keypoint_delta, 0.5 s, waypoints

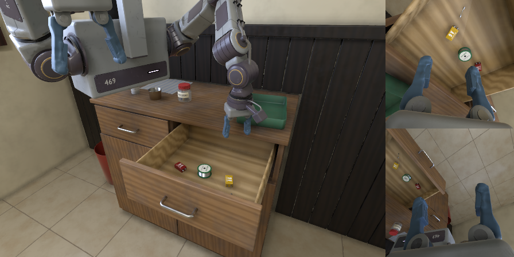R -149 63 327, 0 100 0, -71 0 -71, 72. L 124 324 564, 1 100 10, -98 2 -18, 51. Base. Camera 548, -1 48 88, 100 2 0

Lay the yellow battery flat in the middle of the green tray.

R500500500 L493637495506497530498500488 B500500500
